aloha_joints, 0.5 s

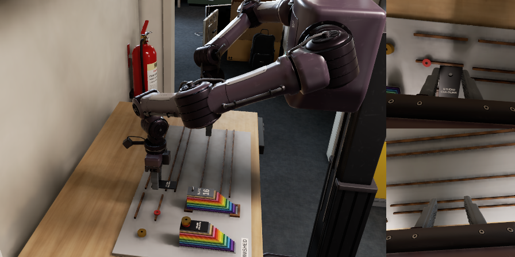R joints 66 57 -98 113 -69 -23 142, 360 -222 894, 0 0 -100, 2 -100 0, 48. L joints 68 10 -100 60 -69 -12 141, 500 54 838, -2 3 -100, 2 -100 -3, 39. Torso joints 850. Base. Camera 262 1047 1632, 11 -86 -50, -99 -14 3
[1.184, 0.175, -1.742, 1.046, -1.210, -0.217, 2.460, 0.36, 1.161, 0.990, -1.708, 1.981, -1.199, -0.399, 2.482, 0.44, 0.850, 0.000, 0.000, 0.000]

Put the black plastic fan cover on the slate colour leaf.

[1.228, 0.266, -1.810, 1.468, -1.346, -0.242, 2.814, 0.30, 1.163, 0.990, -1.707, 1.981, -1.203, -0.396, 2.483, 0.44, 0.848, 0.000, 0.000, 0.000]
